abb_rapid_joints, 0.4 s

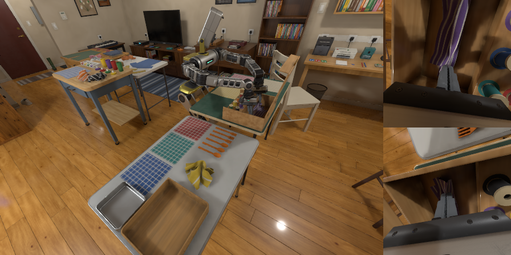R joints 97 34 -105 70 -90 69 -57, 609 -226 70, 27 1 -96, -96 -6 -27, 2. L joints 87 -2 -89 49 80 -72 -36, 600 -52 69, 28 -15 -95, -96 -6 -27, 2. Torso joints 292. Base. Camera 899 -1179 728, -52 57 -63, 78 63 -7
T_ROB_R: MoveAbsJ [96.6,34.0,-104.7,69.8,-89.9,68.7,-56.6], vmax, fine, tool0;
T_ROB_R: g_MoveTo 2.3;
T_ROB_L: MoveAbsJ [87.4,-2.2,-89.1,48.9,80.0,-72.2,-35.6], vmax, fine, tool0;
T_ROB_L: g_MoveTo 2.2;
Set_torso [292.0];
Set_base [0.0,0.0,0.0];

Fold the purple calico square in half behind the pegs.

T_ROB_R: MoveAbsJ [95.6,33.6,-104.8,68.7,-87.4,71.6,-57.9], vmax, fine, tool0;
T_ROB_R: g_MoveTo 5.6;
T_ROB_L: MoveAbsJ [86.1,-3.2,-88.2,46.9,82.3,-75.0,-36.7], vmax, fine, tool0;
T_ROB_L: g_MoveTo 4.5;
